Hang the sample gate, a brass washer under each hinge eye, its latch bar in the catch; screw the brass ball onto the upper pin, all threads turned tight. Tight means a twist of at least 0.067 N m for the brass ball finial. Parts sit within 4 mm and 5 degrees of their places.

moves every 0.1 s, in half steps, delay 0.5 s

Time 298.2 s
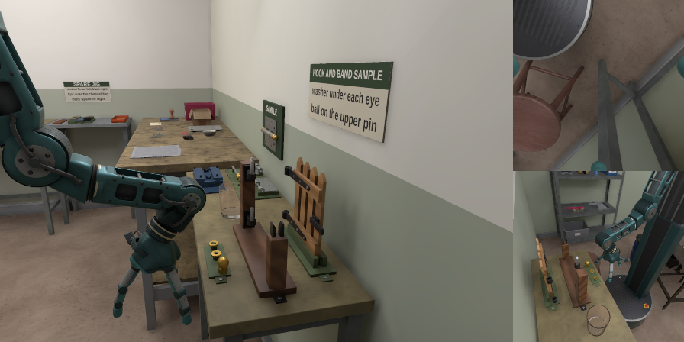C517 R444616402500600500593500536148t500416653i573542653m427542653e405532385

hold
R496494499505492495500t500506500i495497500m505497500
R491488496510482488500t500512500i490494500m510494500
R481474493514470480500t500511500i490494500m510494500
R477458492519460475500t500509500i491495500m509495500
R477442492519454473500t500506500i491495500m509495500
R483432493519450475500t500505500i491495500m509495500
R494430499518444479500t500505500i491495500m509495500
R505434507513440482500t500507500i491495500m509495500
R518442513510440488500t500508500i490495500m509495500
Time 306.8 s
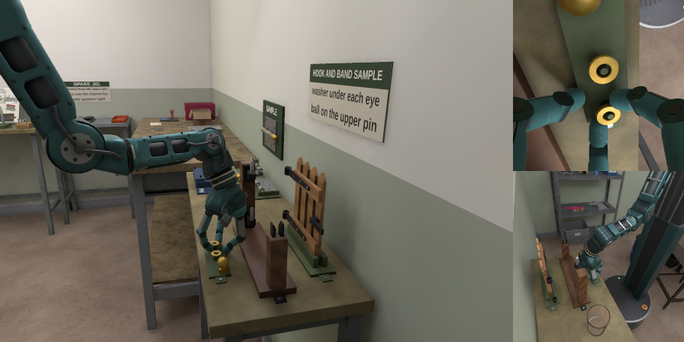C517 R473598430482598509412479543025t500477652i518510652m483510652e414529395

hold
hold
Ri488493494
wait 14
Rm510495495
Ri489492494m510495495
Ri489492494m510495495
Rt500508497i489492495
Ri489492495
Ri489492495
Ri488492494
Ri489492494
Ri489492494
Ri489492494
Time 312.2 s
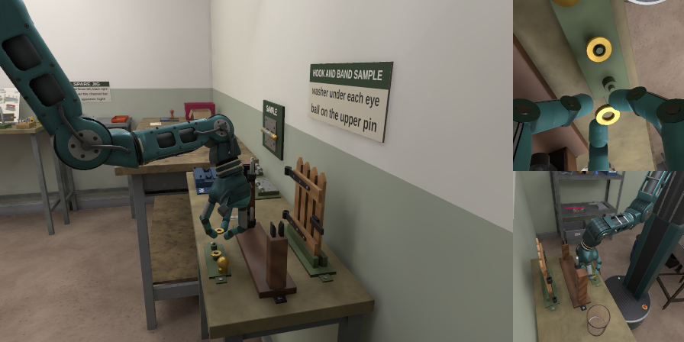C517 R476589432481596519424473560019t500486649i517510652m483510652e418528396

R533478520509534506500
R532486526507528505500
R529492530505522505500
R524494527504514503500
R517496519502510500500
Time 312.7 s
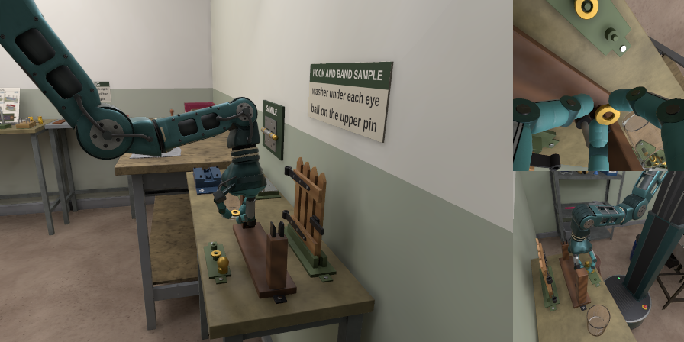C517 R485580435485592537460460582019t500486649i517510652m483510652e427524398

R508498510
hold
hold
R500506500
R500512500
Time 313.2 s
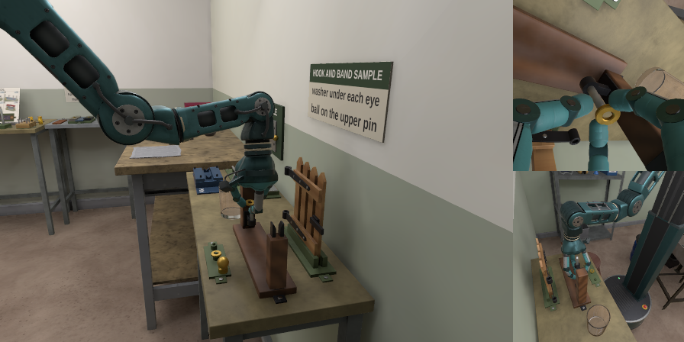C517 R493577442490589545480454587019t500486649i517510652m483510652e436517402

R500518502
R500520502
R498518500
R500518500
R500520500
R500520500
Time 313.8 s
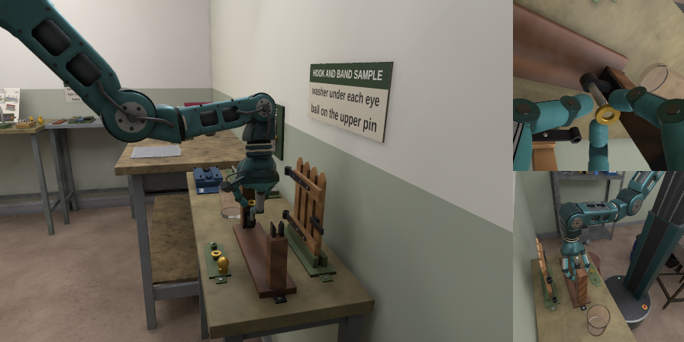C517 R494578442490589545480454587019t500486649i517510652m483510652e437517402

R500520498
R500520498
R500518500
R500514500
hold
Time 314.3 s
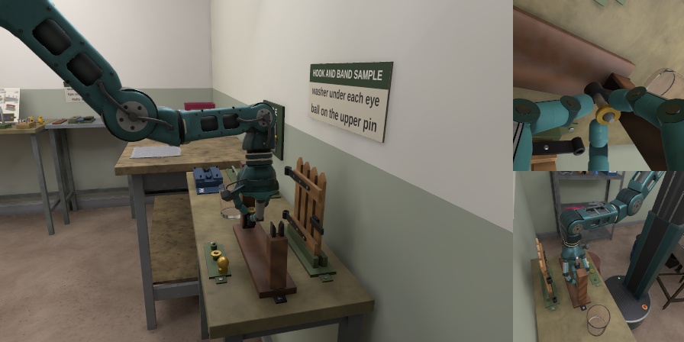C517 R493583442490589545480454587019t500486649i517510652m483510652e437517402

hold
hold
hold
Rt500499500i490494495m510494495
Rt500495501i496498497m504497497
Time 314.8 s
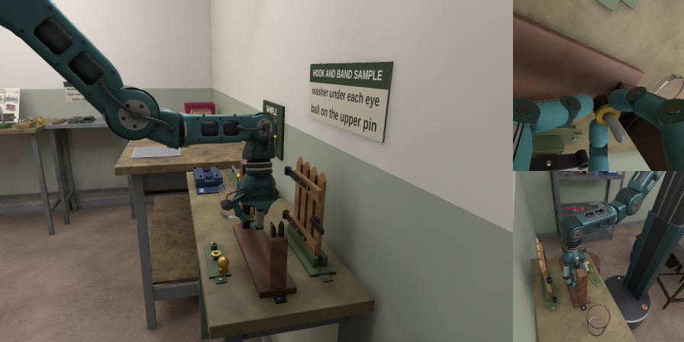C517 R494588442490589545480454587019t500486649i517510652m483510652e438516403

Rt500490503i503501500m498501500
Rt500490503i505503501m495503500
Rt500493502i505503501m495503500
Ri504502501
Ri502501500
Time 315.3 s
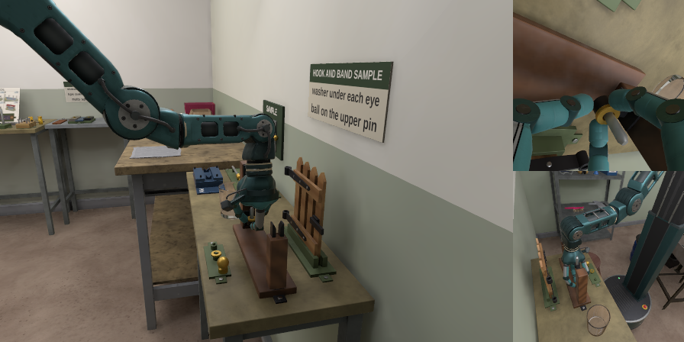C517 R494588442491589545480454587020t500485649i517510652m483510652e438516403

hold
R499498496i499499500m501499500
R500494486t500501500
R498490477500498500500
R495486473498496500500
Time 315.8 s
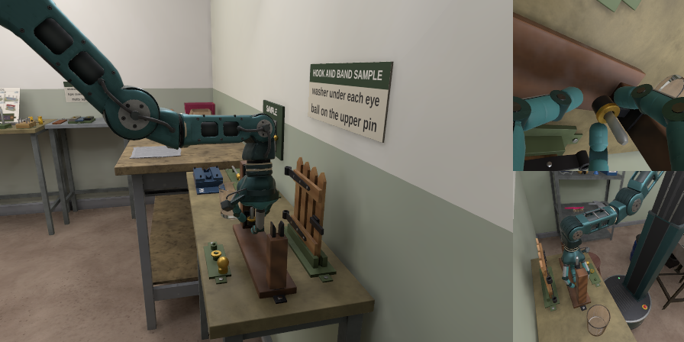C517 R494588442491589545480454587035t500474652i523513653m477513652e438516403

R487488469492490497500
R481492468489484494500
R471496470485478491500
R464498473482474489500
R462500475480472488500
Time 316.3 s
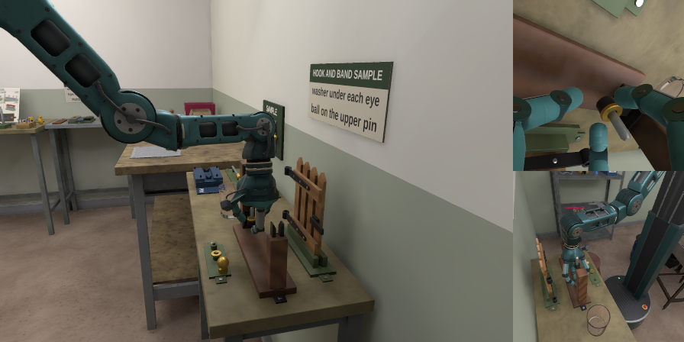C517 R493587439490589544479455587034t500475652i522513653m478513652e437517401

R462502475480470488500
R462504475480470488500
R464510475480472488500
R465514478480472488500
R467518478479472490500
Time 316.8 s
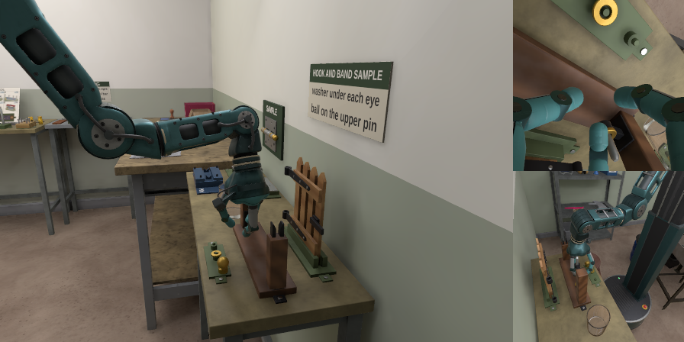C517 R486585431490595531460468586033t500475652i522513653m478513652e428523398

R473520481483476491500
R478518484487480492500
R484514489491486494500
R493506495494494497500
hold
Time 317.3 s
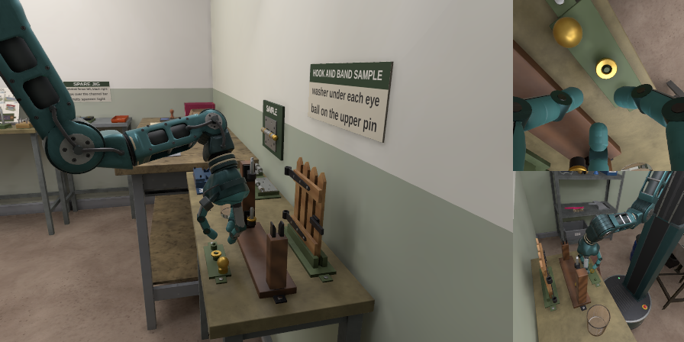C517 R476588423496600508434492574033t500475652i522513653m478513652e412530394

hold
R500510502
R500518502
R500522500
R500522500
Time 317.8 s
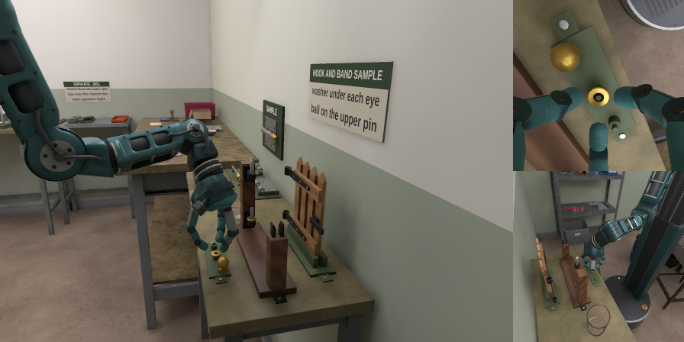C517 R473591420500600500426500567033t500475652i522513653m478513652e407532391

R500520500
R500516500
hold
R500502500
hold
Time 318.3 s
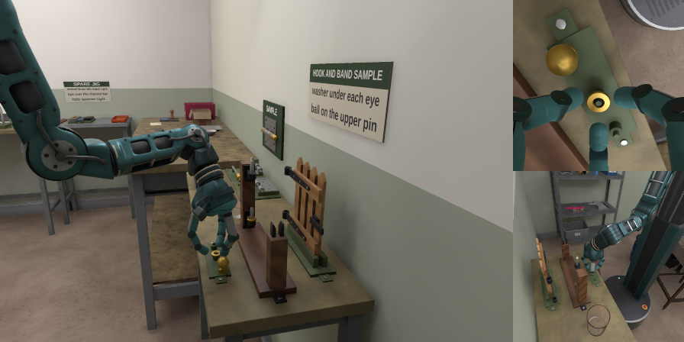C517 R473595420500600500426500567033t500475652i522513653m478513652e407531392

Rt500505500i495497500m504498500
Rt500511500i490494500m509495500
Rt500502500i498499499m501499500
Rt500504498i493496497m506496498
Rt500506496i490494494m509495495
Rt500508497
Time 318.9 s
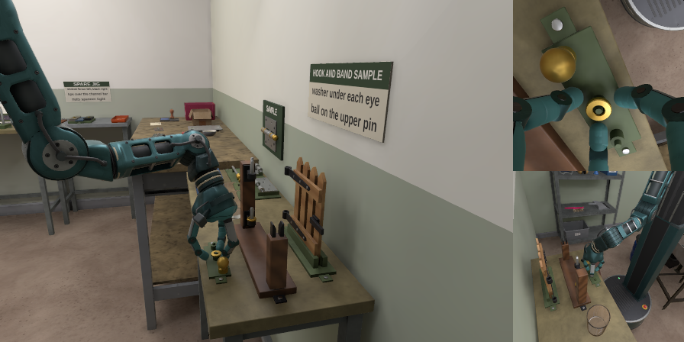C517 R473597420500600500426500567032t500476652i521512653m479512652e408531392

hold
hold
R502488502t500505498i494496498m506497498
R501472504
R504450511
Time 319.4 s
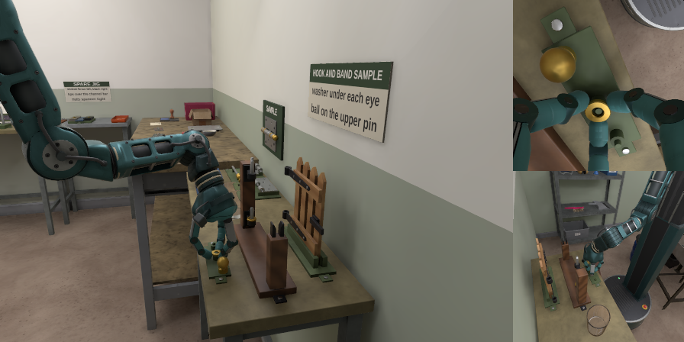C517 R473597420500600500426500567019t500482651i515509651m485509651e408531392

R505434517i493496497
R510418526
R512408533
R513400539t500506498i492495496m507496497
R515398539500502502500t500507497i491495495m508495496
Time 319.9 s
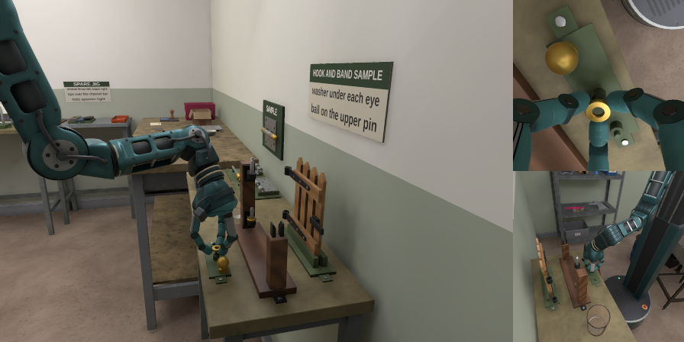C517 R473591421500600500426500567019t500482652i515509652m484509652e408531392

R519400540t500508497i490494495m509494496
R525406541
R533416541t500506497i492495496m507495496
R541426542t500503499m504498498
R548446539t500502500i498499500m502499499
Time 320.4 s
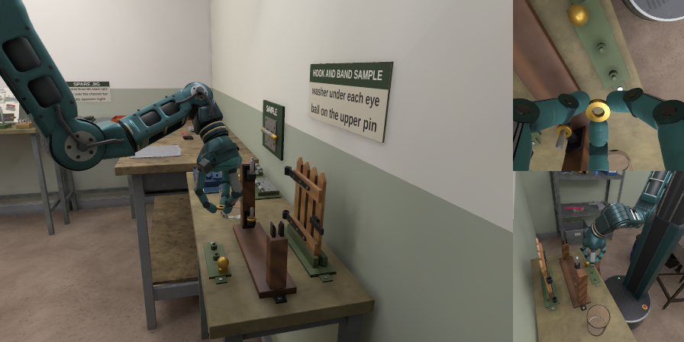C517 R476569429501600500426500567019t500482652i515509652m484509652e413529398

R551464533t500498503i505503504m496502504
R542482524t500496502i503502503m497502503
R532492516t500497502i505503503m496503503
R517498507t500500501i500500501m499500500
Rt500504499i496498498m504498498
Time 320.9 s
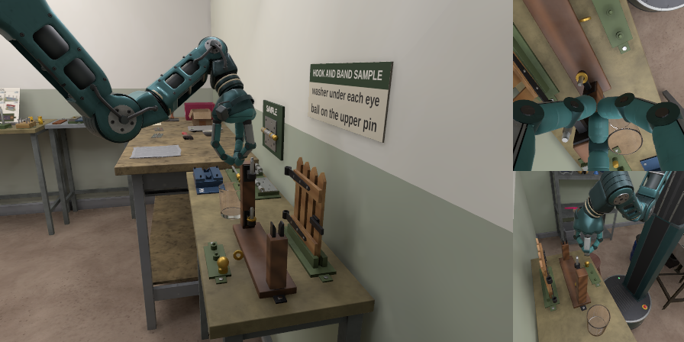C517 R484546440500600500427500568003t500489649i507504648m492505648e426519411

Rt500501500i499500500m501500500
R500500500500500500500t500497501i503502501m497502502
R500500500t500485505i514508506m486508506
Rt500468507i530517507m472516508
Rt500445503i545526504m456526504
